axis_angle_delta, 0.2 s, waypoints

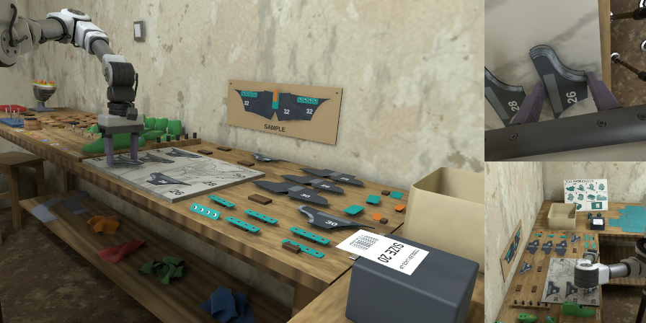R 469 -171 33, 0 0 -100, -99 14 0, 62. Base. Camera -160 -944 280, 83 51 -24, 53 -84 6

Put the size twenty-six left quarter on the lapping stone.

position: 0.0 -0.1 -0.8; rotation: -0.06 -0.08 0.99 0.8; gripper: 5.2
